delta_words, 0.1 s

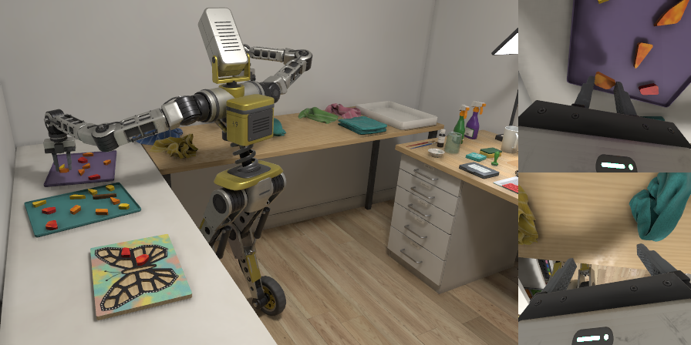R -70 493 2159, 0 100 0, 70 0 72, 110. L -787 686 1632, -1 100 0, 95 1 32, 36. Base. Camera 750, 1 39 92, 100 -1 0

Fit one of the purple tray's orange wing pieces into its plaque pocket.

R right 0 L right 28 up 8 near 45 ccw 11 close 10
